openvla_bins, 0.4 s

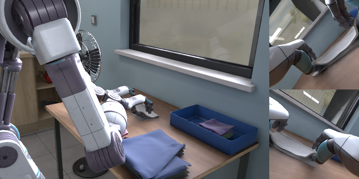R 57 131 1461, 44 66 60, 74 -65 17, 23, tips 22 36 153, 30 80 155, 6 79 155. L -29 73 1631, 44 49 75, -70 71 -6, 23, tips 21 -36 153, 30 -80 155, 6 -79 154. Base. Camera 619, 2 -95 -31

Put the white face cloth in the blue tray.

120 129 124 128 128 128 50 128 128 128 128 128 128 128 128 128 121 129 125 128 128 128 49 128 128 128 128 128 128 128 128 128 128 128 128
